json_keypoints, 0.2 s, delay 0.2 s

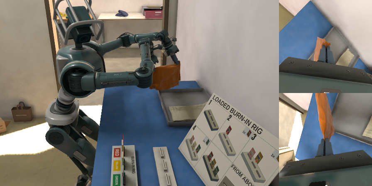R 451 131 212, 28 41 -87, 54 -82 -21, 3. L 627 239 212, 48 -6 -87, 43 -85 29, 2. Base. Camera 256 -1368 742, 7 90 -42, 100 -7 0
{"right": {"points": [417.1, 82.0, 316.1, 445.0, 140.1, 214.3, 457.2, 121.5, 209.6]}, "left": {"points": [568.9, 245.5, 317.0, 631.8, 229.1, 215.4, 622.0, 248.3, 208.8]}, "base": [0.0, 0.0, 0.000]}

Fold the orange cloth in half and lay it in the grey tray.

{"right": {"points": [461.3, 115.4, 304.4, 497.1, 184.6, 212.2, 505.3, 161.7, 202.0]}, "left": {"points": [629.3, 234.3, 304.2, 700.7, 213.9, 209.1, 696.5, 238.2, 204.1]}, "base": [0.1, -0.2, 0.000]}
